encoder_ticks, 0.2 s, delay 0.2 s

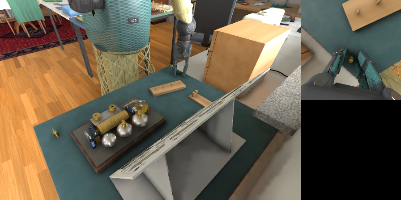R joints 138 -16 38 122 -46 -21 128, 477 133 21, 0 -1 -100, -71 -70 0, 36. Torso joints 577. Base. Camera 1069 -358 470, -67 35 -65, 47 88 -1
3614,1868,2483,3439,1526,1804,3501,36,577,0,0,2048

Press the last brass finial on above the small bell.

3613,1867,2483,3438,1527,1803,3501,0,577,0,0,2048
